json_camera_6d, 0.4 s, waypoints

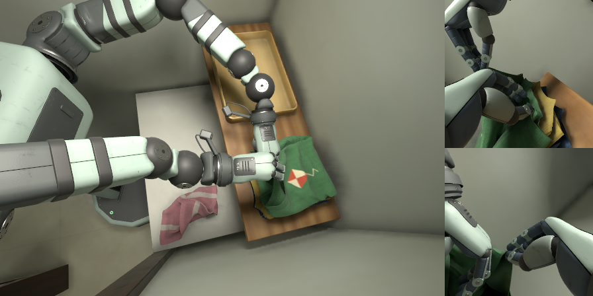R 119 42 467, 67 21 71, 74 -23 -63, 0, tips 13 29 104, 19 39 104, 3 37 105, -11 38 102. L 99 50 563, 1 75 66, -20 -65 73, 14, tips 13 -27 103, 17 -52 105, 4 -54 105, -10 -50 102. Base. Camera 965, 10 -32 -94
{"right": {"position": [0.119, 0.042, 0.467], "rotation": [-0.034, -0.949, 0.314, 0.742, -0.235, -0.629], "gripper": 0.000, "thumb": [0.013, 0.029, 0.104], "index": [0.019, 0.039, 0.104], "middle": [0.003, 0.037, 0.105], "ring": [-0.011, 0.038, 0.102]}, "left": {"position": [0.099, 0.050, 0.563], "rotation": [-0.981, 0.134, -0.143, -0.196, -0.651, 0.733], "gripper": 0.014, "thumb": [0.013, -0.027, 0.103], "index": [0.017, -0.052, 0.105], "middle": [0.004, -0.054, 0.105], "ring": [-0.010, -0.050, 0.102]}, "base": [0.000, 0.000, 0.000]}

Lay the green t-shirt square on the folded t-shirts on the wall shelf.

{"right": {"position": [0.119, 0.042, 0.467], "rotation": [-0.034, -0.949, 0.314, 0.742, -0.235, -0.628], "gripper": 0.000, "thumb": [0.013, 0.034, 0.103], "index": [0.018, 0.035, 0.103], "middle": [0.003, 0.035, 0.104], "ring": [-0.011, 0.038, 0.102]}, "left": {"position": [0.097, 0.041, 0.550], "rotation": [-0.980, 0.144, -0.139, -0.200, -0.680, 0.705], "gripper": 0.016, "thumb": [0.013, -0.025, 0.104], "index": [0.017, -0.052, 0.105], "middle": [0.004, -0.054, 0.105], "ring": [-0.010, -0.049, 0.102]}, "base": [0.000, 0.000, 0.000]}
